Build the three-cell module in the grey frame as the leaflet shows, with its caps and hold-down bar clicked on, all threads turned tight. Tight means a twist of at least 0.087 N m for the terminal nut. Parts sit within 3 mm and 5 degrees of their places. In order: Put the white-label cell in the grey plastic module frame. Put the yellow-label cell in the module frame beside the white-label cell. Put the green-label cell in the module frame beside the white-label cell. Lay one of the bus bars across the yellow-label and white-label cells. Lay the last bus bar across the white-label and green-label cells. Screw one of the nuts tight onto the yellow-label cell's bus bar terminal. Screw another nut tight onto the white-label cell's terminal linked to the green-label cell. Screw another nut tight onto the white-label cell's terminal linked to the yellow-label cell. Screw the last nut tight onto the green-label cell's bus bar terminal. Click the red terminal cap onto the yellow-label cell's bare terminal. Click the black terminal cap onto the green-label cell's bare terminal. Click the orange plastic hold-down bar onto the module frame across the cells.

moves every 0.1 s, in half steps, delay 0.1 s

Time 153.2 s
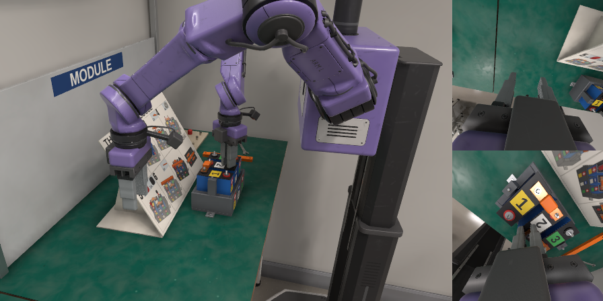C526 R505630490500600500423500564013e516509541 L454610412500600500519500598046e515509376

R513500498499352502500e479548552
R513500500499350502500e481550549
R512500504502350501500e484546548
R509500505502376501500e488538536
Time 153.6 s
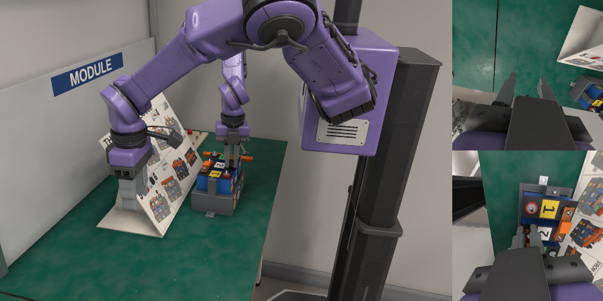C526 R507630489500600500401500487013e513517550 L454610412500600500519500598046e515510376

R505500503500420500500
hold
hold
hold
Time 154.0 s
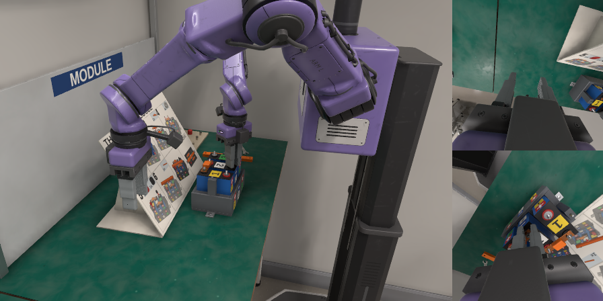C526 R508630490500600500422500437013e511522555 L454610412500600500519500598046e515509376

hold
R498500499500526500494
R496500498500556500500
R492500498500596500500e509470471
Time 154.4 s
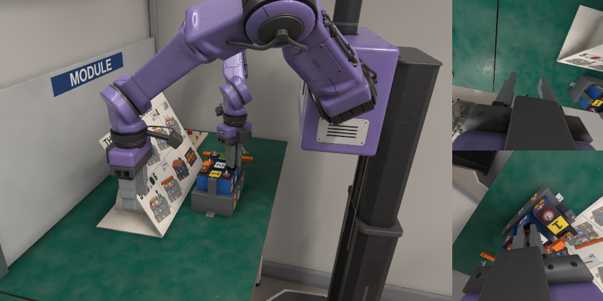C526 R508630490500600500422500438010e511522555 L454610412500600500519500598046e515509376

R490500497500622500500e511464463
R488500498500640500500e514458456
R487500502500646500500e519454451
R488500505500650500500e523454447
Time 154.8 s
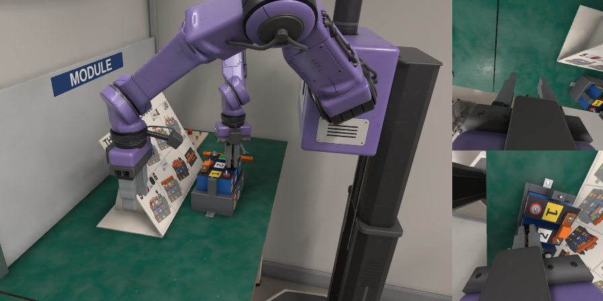C526 R507630489500600500400500493009e513517550 L454610412500600500519500598046e515509376

R489500508500650500500e527454444
R491500509500650500500e531454442
R493500510500642500500e531458442
R495500509502604501500e522472457
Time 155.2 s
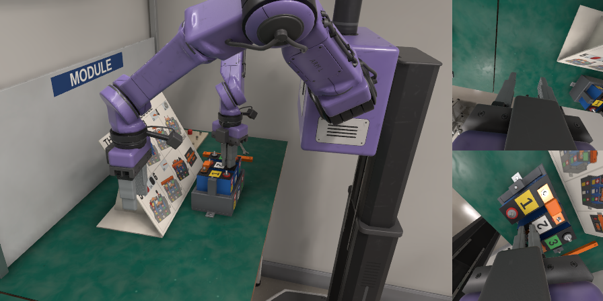C526 R505630490500600500428501569009e517509541 L454610412500600500519500598046e515509376

R497500505e513484475
R499500502502524501500
hold
hold
